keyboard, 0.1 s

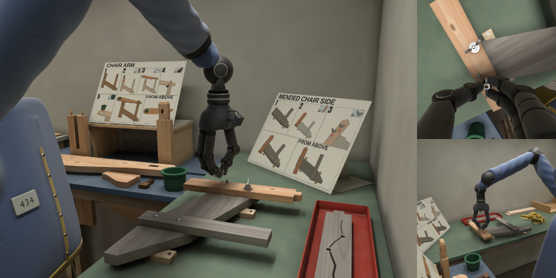R 24 276 915, -1 100 -1, -79 -1 -61, 5, tips 0 -17 176, 15 10 178, -15 11 178. Base. Camera 1175, 0 21 98, 100 1 0

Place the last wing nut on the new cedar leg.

> d1 w3 q1 x5
